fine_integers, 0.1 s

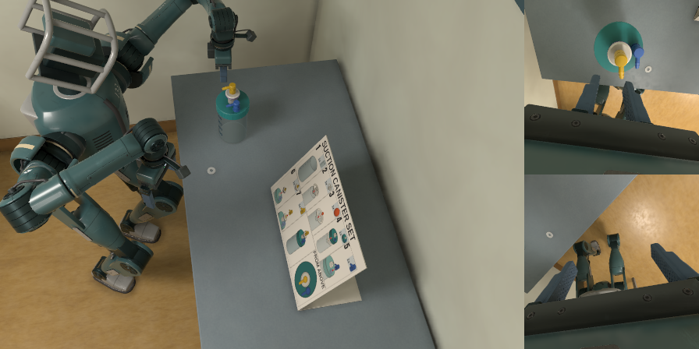R 377 -176 347, 0 0 -100, 0 -100 0, 110. L 356 282 293, 0 0 -100, 40 -91 0, 35. Base. Camera 815 -758 1502, -15 51 -84, 94 35 4
37737,-17642,34739,-31412,-5,9,11000,35615,28168,29330,30716,6479,-71,3504,0,0,0

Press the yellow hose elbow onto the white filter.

37723,-17633,34744,-31413,-6,3,11000,31937,28206,31230,30787,6501,-175,3504,18,-12,-1
